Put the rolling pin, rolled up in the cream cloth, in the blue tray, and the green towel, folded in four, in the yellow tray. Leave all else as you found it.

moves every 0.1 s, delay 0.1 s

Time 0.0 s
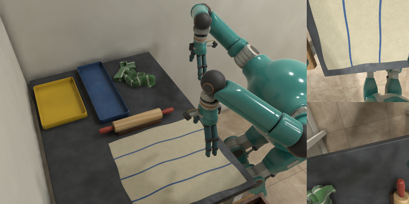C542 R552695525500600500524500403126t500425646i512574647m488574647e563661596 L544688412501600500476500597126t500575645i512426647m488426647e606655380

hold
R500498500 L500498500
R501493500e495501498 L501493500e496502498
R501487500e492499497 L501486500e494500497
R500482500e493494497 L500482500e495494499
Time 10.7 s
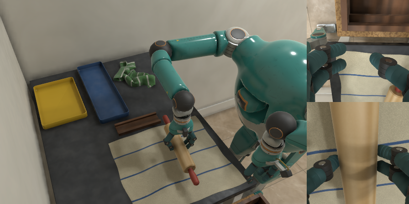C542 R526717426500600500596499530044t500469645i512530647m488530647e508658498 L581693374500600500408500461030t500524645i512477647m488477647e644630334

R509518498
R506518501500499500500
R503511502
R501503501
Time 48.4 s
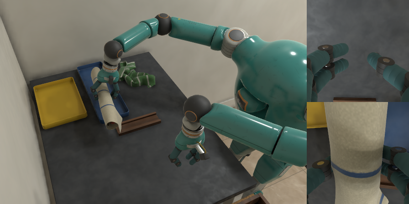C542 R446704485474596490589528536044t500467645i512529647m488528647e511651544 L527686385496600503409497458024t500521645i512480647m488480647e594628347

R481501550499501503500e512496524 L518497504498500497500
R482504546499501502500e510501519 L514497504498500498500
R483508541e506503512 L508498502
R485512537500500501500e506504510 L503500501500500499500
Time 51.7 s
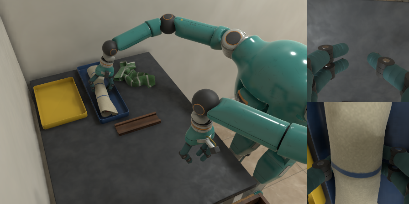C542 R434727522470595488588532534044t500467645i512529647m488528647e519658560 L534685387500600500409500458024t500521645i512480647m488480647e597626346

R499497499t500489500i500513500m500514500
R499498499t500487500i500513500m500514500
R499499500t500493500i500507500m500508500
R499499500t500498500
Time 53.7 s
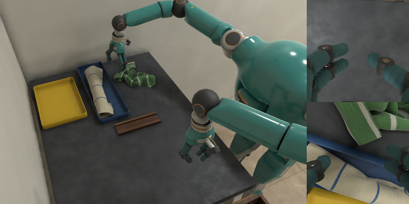C542 R451713552483598493573508432070t500456646i512543647m488543647e534645576 L535685387500600500409500458024t500521645i512480647m488480647e597626346

R519504542497546493500
R518504541498546493500
R517504541499545493500
R518504541500545493500
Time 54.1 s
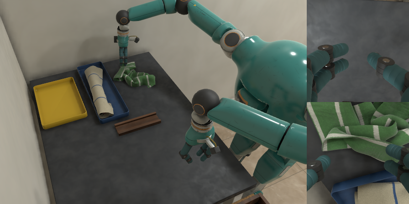C542 R459714571491600497514498401070t500456646i512543647m488543647e538643579 L535685387500600500409500458024t500521645i512480647m488480647e597626346

R517503538501543494500
R511502523502527497500
R504501508501509499500
hold
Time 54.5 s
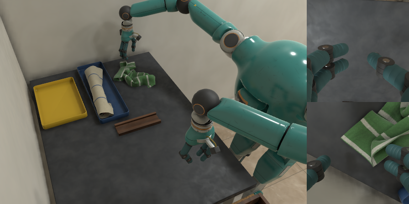C542 R466716587500600499452499412070t500456645i512543647m488543647e540642580 L535685387500600500409500458024t500521645i512480647m488480647e597626346

hold
hold
hold
R501504498499495500500t500508500i500492500m500492500
R503507497498490500500t500512500i500488500m500488500
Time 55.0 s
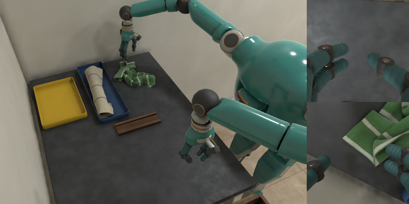C542 R467716588500600500450500414070t500456646i512543647m488543647e540642580 L535685387500600500409500458024t500521645i512480647m488480647e597626346

R504509497498488500500t500512500i500488500m500488500
R504509498498488500500t500512500i500488500m500488500
R503509497498488500500t500504499i500497499m500497499
R504509497498488500500t500514496i500489497m500489497
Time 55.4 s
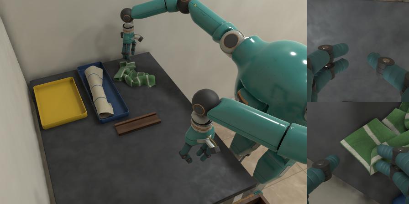C542 R468719587500600497462498407047t500467646i512532647m488531647e541643581 L535685387500600500409500458024t500521645i512480647m488480647e597626346

R504509496498488501500t500502500i500498500m500498500
R504508497498488501500t500511497i500491498m500491498
R504508497498488501500t500498502i500500501m500501501
R503509497498489501500t500506499i500495499m500495499
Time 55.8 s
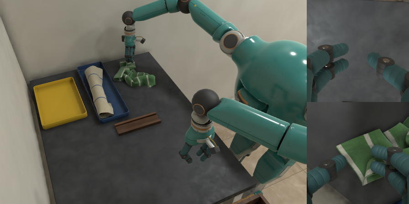C542 R470724585500600494482494402029t500478644i512524646m488523646e541643581 L535685387500600500409500458024t500521645i512480647m488480647e597626346

R503510498498491500500t500495502i500502501m500503501
R503511498498493500500i500502501
R501513499499496500500m500503501
R500513499500498500500
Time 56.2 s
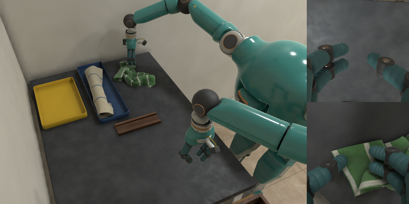C542 R471728584500600491496491400029t500477645i512523646m488523646e541643582 L535685387500600500409500458024t500521645i512480647m488480647e597626346

R500508500
hold
hold
R501503498t500503500i500496500m500496500
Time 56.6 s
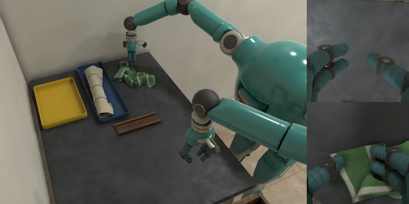C542 R471731584500600492498492400031t500476645i512524646m488524646e541645581 L535685387500600500409500458024t500521645i512480647m488480647e597626346

R502503497
R502503496t500504500i500495500m500495500
R501503496t500503501i500495500m500495500
R500503496499500500500t500503501i500495500m500495500
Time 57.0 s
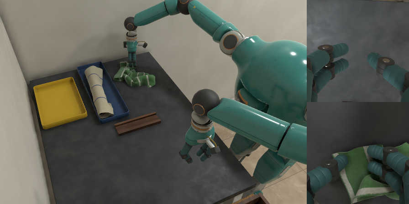C542 R472731583500600492498492400023t500479645i512519646m488519646e541644582 L535685387500600500409500458024t500521645i512480647m488480647e597626346

R500503496t500503501i500495500m500495500
R500504496t500504500i500495500m500495500
R500504496t500504500i500495500m500495500
R500503496t500504500i500495500m500495500
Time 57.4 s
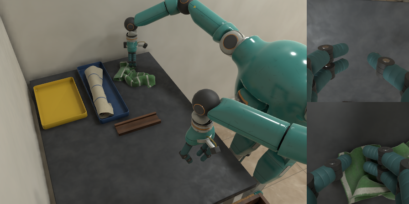C542 R472731582499600492498492400013t500484645i512514647m488514647e541644582 L535685387500600500409500458024t500521645i512480647m488480647e597626346

R500503496t500503501i500495500m500495500
R500503496t500503501i500495500m500495500
R500503496t500503501i500495500m500495500
R500503497t500504500i500495500m500495500
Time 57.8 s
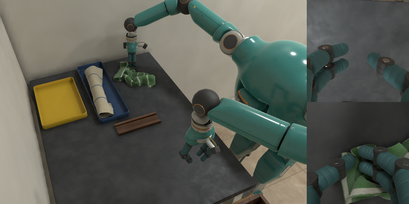C542 R472731581500600491498491400004t500488645i512509647m488509647e541644582 L535685387500600500409500458024t500521645i512480647m488480647e597626346

Rt500505500i500495500m500495500
R500503499t500501500i500494500m500495500
R500501499t500502499i500497499m500498499
R500496499t500507497i500493497m500494497
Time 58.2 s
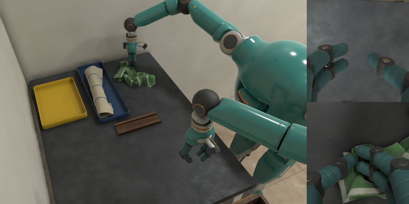C542 R472730580500600491498491400000t500489646i512506648m488504647e541644582 L535685387500600500409500458024t500521645i512480647m488480647e597626346

R500490500t500512495i500491495m500492496
R500482500t500512495i500491495m500492496
R500478500m500494497
R500479500
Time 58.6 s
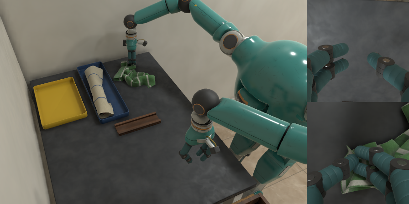C542 R472725580500600491498491400000t500493645i512504647m488500645e542642582 L535685387500600500409500458024t500521645i512480647m488480647e597626346

R500482500
R500490500
hold
hold
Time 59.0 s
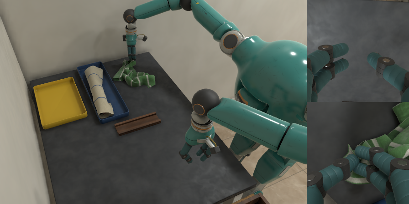C542 R472719580500600491498491400000t500493645i512504647m488500645e544639582 L535685387500600500409500458024t500521645i512480647m488480647e597626346

hold
hold
hold
R502478489500499501500t500509496i500491496 L501500503502499502500t500504500i500496500m500496499
R504457477500498501500t500508496m500496498 L503499507504498503500t500506500i500494500m500493499
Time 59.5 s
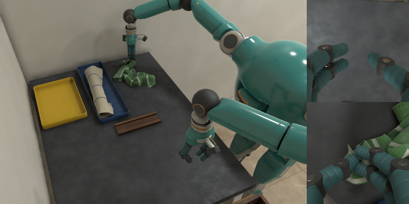C542 R472718580500600491498491400000t500493645i512504647m488500645e544640582 L534685387500600500409500458024t500521645i512480647m488480647e597626346

R506447473500497501500i500492497 L504499508505497504500m500494500
R505449472500497501500t500507497m500497499 L503500508505497504500
R504449473500497501500 L502499508504497504500
R504449473499497501500 L503499508504498504500
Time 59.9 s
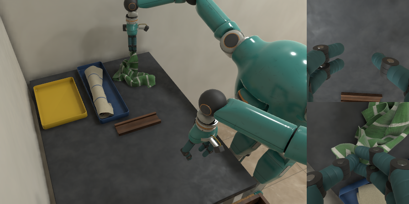C542 R474699569498600491502491400000t500493645i512504647m488500645e549633583 L536685390494600506411498454035t500527645i512475647m488475647e600626344

R505449473499498502500i500493497 L503499508505498504500
R505449473500498502500 L503499508505497504500
R505449472500497501500 L503499508505497504500
R505451471500497501500 L502500508505497504500
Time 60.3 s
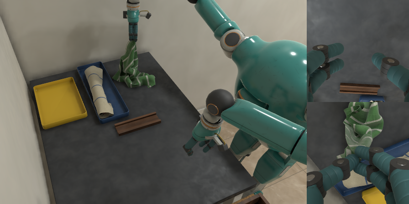C542 R476673556496599491507491401000t500493645i512504647m488500645e550631583 L537684394487598513413495450035t500527645i512474647m488474647e603627342

R506455467500498501500 L503500508505498504500
R507460464500498501500e475508486 L503499507505498503500
R506472470e480503487 L502499505504498502500
R504483479e490497491 L501500504503499502500
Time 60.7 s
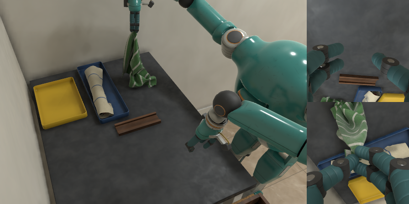C542 R479656544494599491510491401000t500493645i512504647m488500645e541634578 L538684397482596519415494447036t500527645i512474647m488474647e607628340

R503489484500499500500e495492493 L501500503502499502500
R503489485e497491494 L501500503
R504488484e497489493 L501500503501499501500
R504487482e497487492 L501500503502499501500
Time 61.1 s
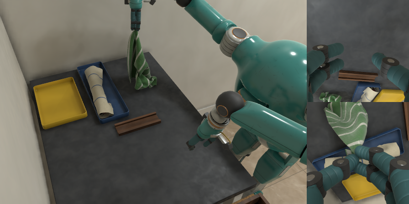C542 R481649536494599491512492401000t500493645i512504647m488500645e538632575 L538684399479595521416494446036t500527645i512474647m488474647e608628339

R505483478501499501500e497485490 L501499503503499502500
R506479473e496480486 L502499504503499502500
R507477470501499501500e495478483 L502500505503498502500
R508472464501498501500e495474478 L502500507504498503500
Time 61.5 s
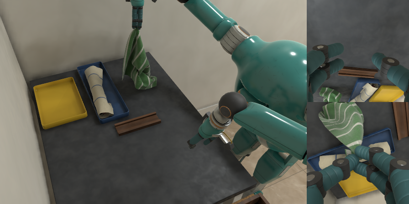C542 R484641525493599493513494401000t500493645i512504647m488500645e536625570 L539684401476594525418494444036t500527645i512474647m488474647e610628339

R509468458501498501500e495469472 L502499508505498504500
R510464454501498501500e497466468 L503499507505498504500
R511465454501498501500e499466465 L503499507505498503500
R511468455501499501500e501469464 L503500508506497503500
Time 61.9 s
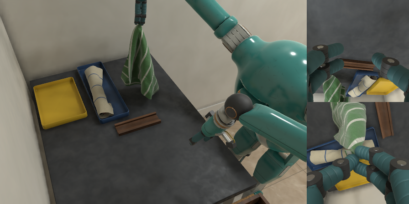C542 R488627506492600494516496401000t500493645i512504647m488500645e534612559 L539683404470590530420493441036t500527645i512474647m488474647e612629337

R510473457501499501500e501473463 L503500508506497503500
R510481458501499500500e501479465 L503499508505498503500
R510490459501499499500e499485468 L503499508505498503500
R510495461500500498500e498489470 L502499508506498504500
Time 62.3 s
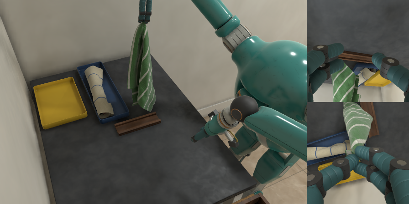C542 R493617488492600496517498401000t500493645i512504647m488500645e535600543 L541683408465586536423494437036t500527645i512474647m488474647e615630336

R511497461500500498500e498491470 L502500509506498504500
R511499461501500498500e498492469 L503501508505498503500
R511498461501500498500e500492467 L503499508505498503500
R510498462501500498500e501494466 L503499508506497503500
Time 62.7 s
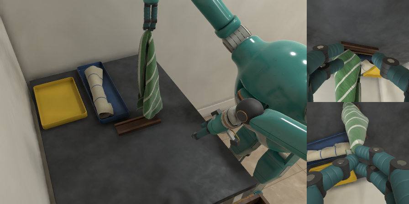C542 R498615471495600498517499401000t500493645i512504647m488500645e534596529 L541682412459581541425495434036t500527645i512474647m488474647e618631335

R510498462501500498500e501496464 L503500508506498503500
R511497461500500498500e503496463 L502499508506498503500
R511498461500500498500e505496461 L503500508506498503500
R510498461501500498500e509497459 L503500508506498503500
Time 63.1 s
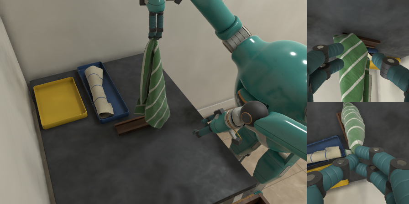C542 R502614456498600499517499401000t500493645i512504647m488500645e535593514 L542682415454576546427498431036t500527645i512474647m488474647e620632334

R510497464e513496459 L503499507505498503500
R506498477500500499500e510498474 L502500505503499501500
R502499493
hold
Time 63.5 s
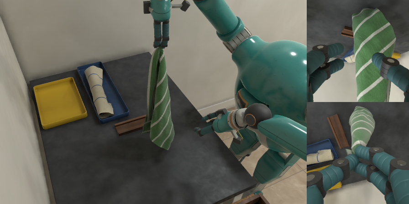C542 R506613441500600500517500401000t500493645i512504647m488500645e539592498 L543682418450571550429500430036t500527645i512474647m488474647e622633334

hold
hold
hold
hold
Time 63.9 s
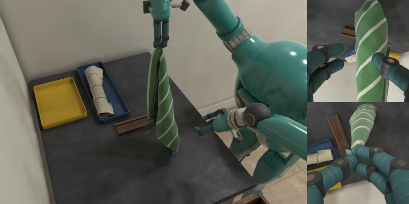C542 R506614442500600500517500401000t500493645i512504647m488500645e539592498 L543682418450571550429500430036t500527645i512474647m488474647e622633334

hold
hold
hold
hold
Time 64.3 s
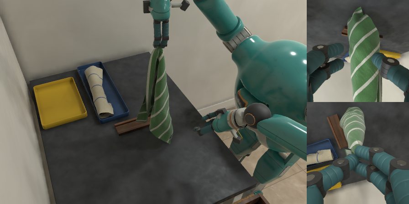C542 R506614442500600500517500401000t500493645i512504647m488500645e539592498 L543682418451571550429500430036t500527645i512474647m488474647e622633334

hold
hold
hold
hold
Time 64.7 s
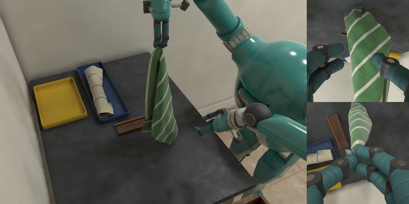C542 R506614442500600500517500401000t500493645i512504647m488500645e539592498 L543682418451571550429500430036t500527645i512474647m488474647e622633334

hold
hold
hold
hold
